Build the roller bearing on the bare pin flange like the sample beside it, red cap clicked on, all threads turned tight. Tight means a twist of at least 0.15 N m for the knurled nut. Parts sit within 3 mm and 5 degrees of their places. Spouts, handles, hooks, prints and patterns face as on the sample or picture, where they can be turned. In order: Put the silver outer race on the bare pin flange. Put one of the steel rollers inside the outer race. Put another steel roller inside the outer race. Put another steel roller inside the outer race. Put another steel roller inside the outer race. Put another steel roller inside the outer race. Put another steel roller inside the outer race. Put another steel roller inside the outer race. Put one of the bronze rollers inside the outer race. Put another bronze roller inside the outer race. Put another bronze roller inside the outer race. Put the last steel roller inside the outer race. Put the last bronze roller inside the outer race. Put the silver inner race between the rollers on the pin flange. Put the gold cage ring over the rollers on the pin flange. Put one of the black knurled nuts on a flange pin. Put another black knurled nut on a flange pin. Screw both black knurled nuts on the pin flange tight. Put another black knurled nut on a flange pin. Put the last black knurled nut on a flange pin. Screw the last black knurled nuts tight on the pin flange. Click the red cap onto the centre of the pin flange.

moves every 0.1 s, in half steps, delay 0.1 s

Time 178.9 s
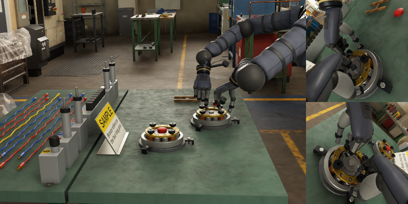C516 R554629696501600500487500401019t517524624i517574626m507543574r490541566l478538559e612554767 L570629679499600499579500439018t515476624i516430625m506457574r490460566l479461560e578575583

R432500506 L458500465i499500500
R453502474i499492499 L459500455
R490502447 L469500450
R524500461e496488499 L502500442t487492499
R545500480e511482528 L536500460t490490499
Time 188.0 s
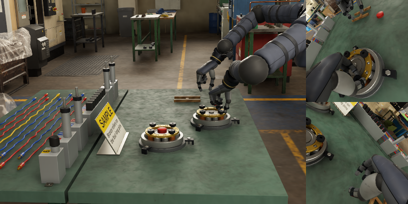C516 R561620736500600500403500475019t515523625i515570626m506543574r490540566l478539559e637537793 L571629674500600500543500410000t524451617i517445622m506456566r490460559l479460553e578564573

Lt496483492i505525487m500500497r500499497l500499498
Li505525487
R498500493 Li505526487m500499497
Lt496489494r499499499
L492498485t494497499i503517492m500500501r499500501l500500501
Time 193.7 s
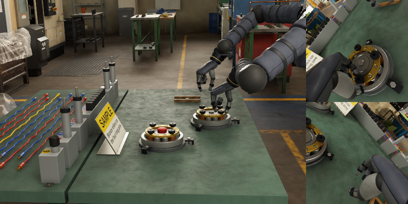C516 R561620735500600500403500475019t515523625i515570626m506543574r490540566l478539559e637537793 L570628672500600500585500448017t515476624i515430625m507457574r490460566l479462559e580574579

Lt500496500i500505500
L500502500
L500504500i500505500
Lt500501500i501506500
hold
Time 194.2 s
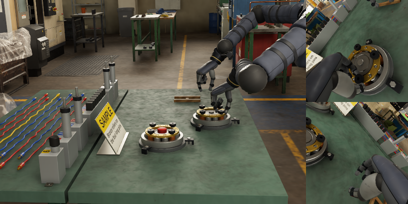C516 R561620735500600500403500475019t515523625i515570626m506543574r490540566l478539559e637537793 L570629672500600500585500448013t515473624i515435626m507457574r490460566l479462559e580575579

Lt500490498i501510497m499500499r500500499l500499500
Lt502479494i503519492m500500497r500500497l501499498
Lt502473491i504524489
L502500499500510500500m500500497r500500497l501499497
L501500498500534500500i504524490m500500497r500500497e496470478
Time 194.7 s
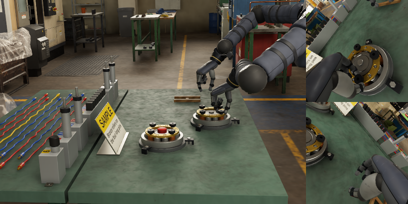C516 R561620736500600500403500475019t515523625i515570626m506543574r490540566l478539559e637537793 L570629672500600499584500445009t515472624i515438625m507457572r490460563l479460557e580574578

L501500498500556500500m500500497l500500498
L500500500500564500500m500500497r500500497l500500498
L500500500501564498500m500500497l500500498
L502500501501564498500t498473490i505527488m500500497r500499497l500499498
L502500501501554498500t497471488i506531486m500500497r500499497l500499498
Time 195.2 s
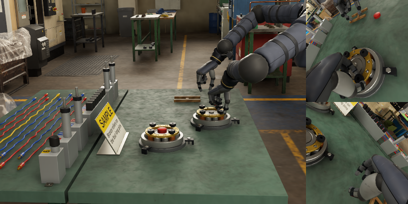C516 R561620735500600500403500475019t515523625i515570626m506543574r490540566l478539559e637537793 L570629672500600499540499409008t522470624i515437625m507457567r490460559l478460554e578562572

L500498500500530500500t495468486i507534483m500500497l500499498
L497498497r500499498l500499498
Li506530484m500499498
Lr500498499
Lt498481493i503519492r500499500
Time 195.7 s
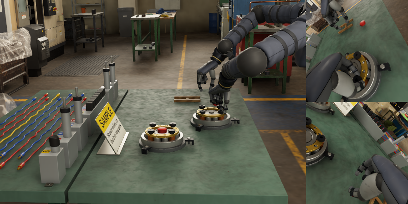C516 R561620736500600500403500475019t515523625i515570626m506543574r490540566l478539559e637537793 L571629673500600500527500404005t519468623i516440624m507456563r490458556l478458551e577560572

L491496495t500497499i501504499m500501501r500501500
Lt500501500i500499500
Lt500503500i500498500
L493498496500486500500t499503500i500498500e500500500
L494498498500458500500t498505500i500496500m500500502r500500502l500501501
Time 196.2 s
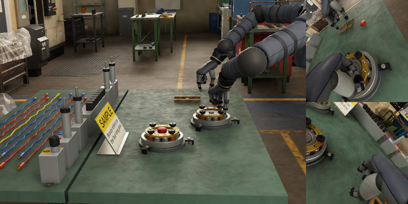C516 R561620735500600500403500475019t515523625i515570626m506543574r490540566l478539559e637537793 L570629672500600500535499407011t519472624i516435625m507457564r490459556l478458551e577559572

L498500499499436502500t497505500i500495500m500500505r500499504l500502504
L500500500499428502500t497503500i500495500m500500506r500501505l501503504
L500498500499426502500i499497500m499500506l501501505
L499498502499426502500m499500505r500500502
L499500502499438502500t499500500m500500502r500500502l501500503e498540543
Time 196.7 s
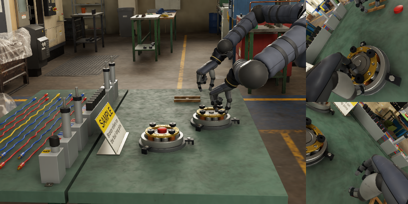C516 R561620735500600500403500475019t515523625i515570626m506543574r490540566l478539559e637537793 L570628672500600500583500444018t516476624i515430625m506457572r490460562l478461557e580573578

L500500500499468502500m500500502r500500502l500500502
Lm500499502r500500502l500500502
L502500499500498500500r500500502
Lr500500502
Lr500500502
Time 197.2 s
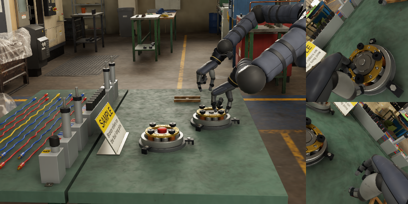C516 R561620735500600500403500475019t515523625i515570626m506543574r490540566l478539559e637537793 L570629672500600500590500457018t515476624i515430625m506456574r490460565l478461559e579576581

L499500502t499497500i500504500
L499502502
L500504500i500504500
Lt500497500i500504500
Li500504500
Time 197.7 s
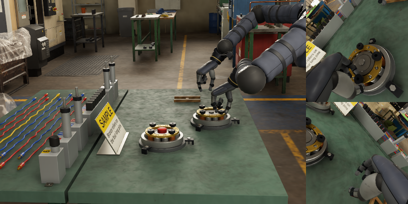C516 R561620735500600500403500475019t515523625i515570626m506543574r490540566l478539559e637537793 L570629672500600500590500457012t515473624i515434626m506456574r490460566l478461559e579576581

Lt500500501i500504500
Lt501492498i502509497m500500499r500500499
Lt502480494i503520493m500500497r500500497l501500498
L501500498500512500500t503469488i505529487
L501500498500536500500t503472489i505526489m500500497r500500497l501500497
L501498498500556500500t502472489i505527488m500500497r500500497
L499498498500562500500t502470487i506530486m500500497r500500497l500500498
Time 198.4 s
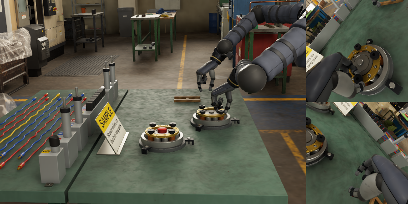C516 R561620736500600500403500475019t515523625i515570626m506543574r490540566l478539559e637537793 L570629673500600499577500436008t518469623i515437625m506456570r490460562l479461556e579572576

L499498498500564500500t500468486i507532484m500500497r500500497l500500498
L499498498500566500500t497469486m500500497r500500497l500499498e488446478
L499498498501556498500m500500497l500499498
L499498498501530498500t492471487i506533484m500500497r500499498l500499498
Lt496475488i506530485m500500497l500499498
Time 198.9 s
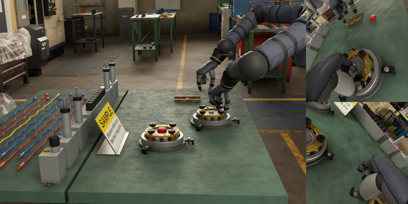C516 R561620736500600500403500475019t515523625i515570626m506543574r490540566l478539559e637537793 L572629673501600500538500408000t524459620i516443623m506456566r491460559l479460553e577562572

Lt496484492r499499498l500499498
Li505527486m500499498
R498498493 Lt496489495i505525487m500499499
L489498487t493501501i502513494m500500502r500500502l500500501
Lt492518506i499494501m500501504r500501506l500501503
